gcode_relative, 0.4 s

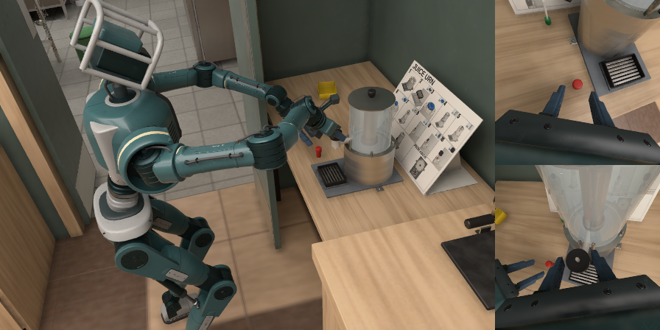R 643 -138 190, 63 17 -76, 25 -97 -1, 51. L 625 16 81, 44 -35 -83, -63 -78 -1, 45. Base. Camera 23 -1208 1080, 21 75 -63, 93 -36 -12

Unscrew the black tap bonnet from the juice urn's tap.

T1 G91 G1 X1.3 Y-0.5 Z0.2 A-0.3 B-0.2 C-42.1 S50.9
